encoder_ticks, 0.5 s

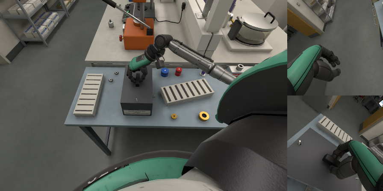R joints 23 45 -26 93 75 -68 -43, 470 -224 136, -1 1 -100, 49 87 1, 18, tips 15 30 124, 23 64 124, 6 63 125, -10 43 56, -22 42 51. L joints -10 36 37 127 49 -92 -3, 363 429 277, 1 1 -100, -100 0 -1, 9, tips 14 -35 124, 23 -59 126, 6 -59 125, -10 -41 66, -21 -40 59. Torso joints 440. Base. Head -29 54. Camera 65 -35 629, 51 -28 -81, -48 -88 0
2310,2564,1748,3108,2905,1277,1555,18,15,30,124,23,64,124,6,63,125,-10,43,56,-22,42,51,1930,2454,2468,3490,2604,1000,2014,9,14,-35,124,23,-59,126,6,-59,125,-10,-41,66,-21,-40,59,440,0,0,2048,1722,2668

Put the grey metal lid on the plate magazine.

2311,2564,1748,3107,2906,1277,1554,42,15,18,125,23,76,125,6,76,125,-10,41,61,-21,39,58,1930,2454,2468,3490,2604,1000,2014,8,14,-35,124,23,-59,126,7,-59,125,-10,-41,66,-21,-40,59,440,0,0,2048,1722,2667
